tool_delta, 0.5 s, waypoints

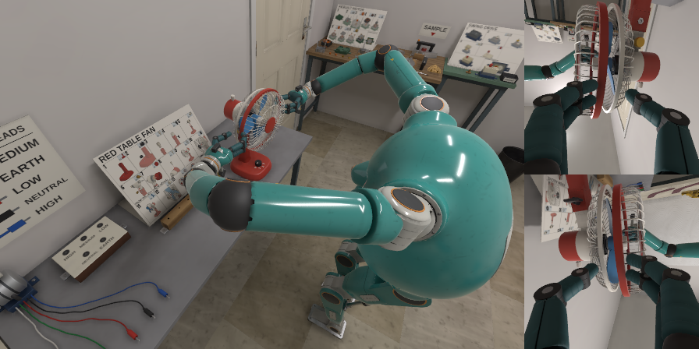R 84 521 907, -73 3 -68, 68 -6 -73, 36, tips 0 -26 146, 12 27 147, -12 26 147. L -82 515 687, 39 1 92, -92 6 39, 36, tips 0 27 146, 12 -26 147, -12 -28 147. Base. Camera 796, 2 71 70, 100 -2 0

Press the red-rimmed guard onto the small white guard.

R497489506500499502503t500500500i500506502m500499500 L497510509499501499505t500500500i500500501m500492503 B500500500
